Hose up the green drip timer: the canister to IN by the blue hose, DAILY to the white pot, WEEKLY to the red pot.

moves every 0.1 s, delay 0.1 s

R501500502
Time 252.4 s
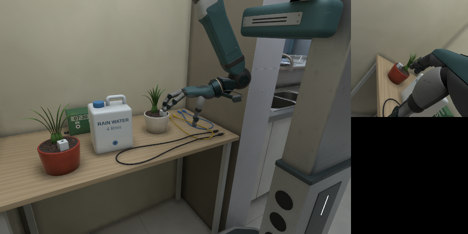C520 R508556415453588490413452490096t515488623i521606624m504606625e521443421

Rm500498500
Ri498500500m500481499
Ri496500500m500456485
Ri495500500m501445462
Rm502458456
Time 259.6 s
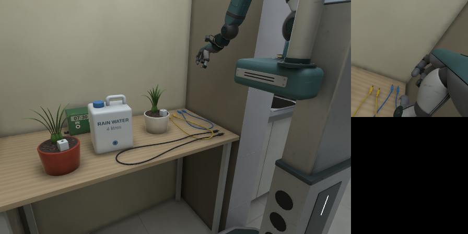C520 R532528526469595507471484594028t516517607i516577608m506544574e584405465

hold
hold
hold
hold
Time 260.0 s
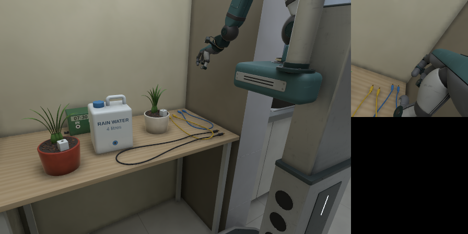C520 R533529526469595507471484594028t516517607i516577608m506544574e585407464

hold
B500500502
B499500507
B498500514
B498500521
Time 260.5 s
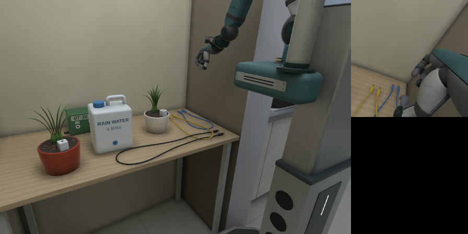C520 R532529526469595506470484594028t516517607i516577608m506544574e585407464

B497500527
R505501504 B496500532
B495500538
B495500544
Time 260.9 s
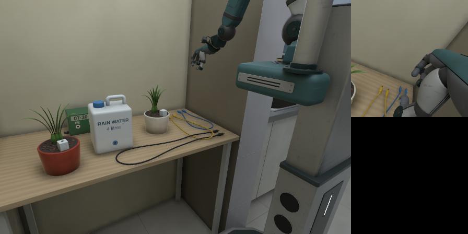C520 R525529518469595504464484592028t516517607i516577608m506544574e583407461

B495500550
R505501504 B494500555
B493500559
B492500564
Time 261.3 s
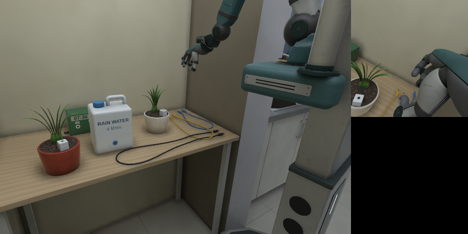C520 R513529503468595500451484586028t516517607i516577608m506544574e578407454

B492499569
B492499572
B491499576
R504500505 B491499578
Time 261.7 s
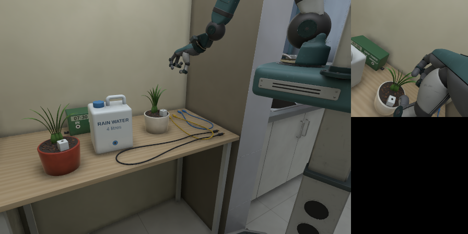C520 R501529480469595493435484574028t516517607i516577608m506544574e575407444

B491499581
B490499584
B490499585
B490499587
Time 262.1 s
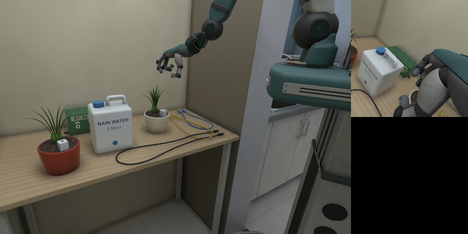C520 R493529449472595486419484557028t516517607i516577608m506544574e573407432

B490499589
B489499588
B490499589
B490499588
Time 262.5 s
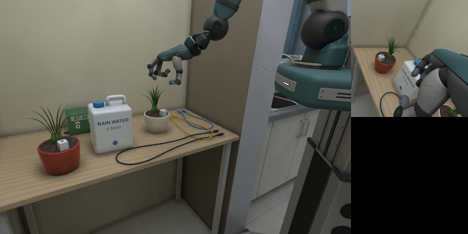C520 R493529414476595480408484535028t516517607i516577608m506544574e574407418

B490499589
B490499586
B490499585
B490499583
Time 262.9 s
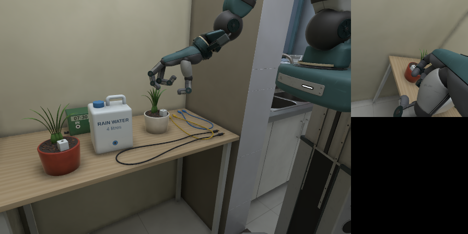C520 R501529382482595474402484510028t516517607i516577608m506544574e579407405

B491499580
B492499577
B492499574
B492499569
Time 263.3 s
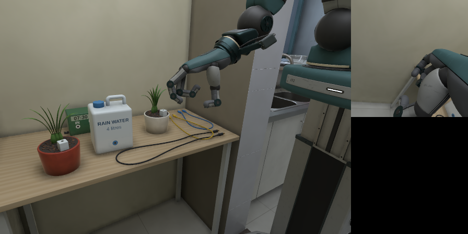C520 R515529354489595470402484487028t516517607i516577608m506544574e587407395

B492499565
B492499560
B493499555
B494499551
